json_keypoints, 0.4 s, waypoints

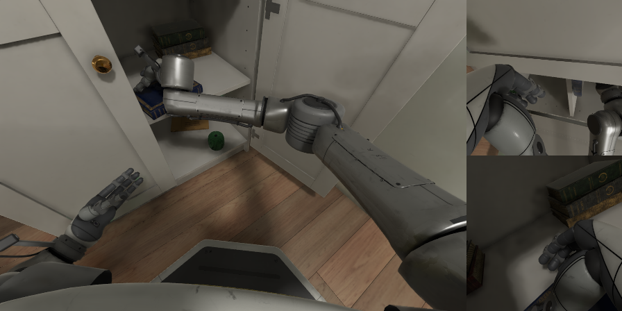R 667 367 54, 1 83 -56, 100 -1 0, 59, tips 12 13 134, 25 89 135, 6 89 135, -10 92 131. L 324 286 3, 62 -69 37, -74 -35 58, 104, tips 9 10 133, 25 -112 135, 7 -113 135, -11 -113 131. Camera 126 9 408, 60 6 -79, 10 -99 0
{"right": {"points": [666.6, 267.6, 121.0, 627.6, 367.6, 54.2, 707.1, 366.8, 53.9], "thumb": [12.4, 12.8, 133.8], "index": [24.7, 88.5, 135.3], "middle": [6.4, 88.5, 135.3], "ring": [-10.1, 91.6, 131.4]}, "left": {"points": [249.4, 369.3, -40.7, 278.3, 264.6, 39.4, 369.2, 307.7, -32.5], "thumb": [8.8, 9.9, 133.1], "index": [24.9, -112.5, 134.8], "middle": [6.5, -112.5, 135.3], "ring": [-11.4, -113.2, 131.3]}}

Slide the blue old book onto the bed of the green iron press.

{"right": {"points": [642.5, 233.8, 120.3, 603.0, 333.7, 53.8, 682.5, 332.8, 52.8], "thumb": [12.2, 12.7, 133.8], "index": [24.7, 88.5, 135.1], "middle": [6.4, 88.4, 135.8], "ring": [-12.3, 87.2, 131.0]}, "left": {"points": [249.6, 369.3, -40.9, 278.5, 264.4, 39.1, 369.4, 307.7, -32.7]}}
